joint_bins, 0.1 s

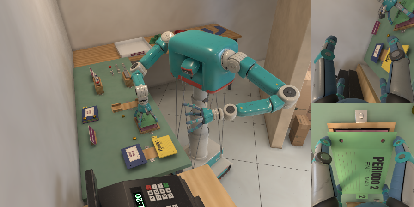R joints 62 16 -58 76 60 -94 130, 473 -43 43, 0 0 -100, 40 -91 0, 126, tips 0 -79 119, 80 0 119, 0 79 119, -80 0 118. L joints -6 75 -15 128 4 2 130, 429 290 214, 76 -64 -11, -63 -69 -36, 126, tips 0 73 123, 73 0 123, 0 -73 123, -73 0 123. Torso joints 509. Base. Camera 1088 932 964, -48 -66 -57, -77 63 -8

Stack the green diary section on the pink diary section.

128 128 128 127 128 128 128 255 128 128 128 128 128 128 128 128 128 128 128 128 128 128 128 128 128 128 128 255 128 128 128 128 128 128 128 128 128 128 128 128 128 128 128 128
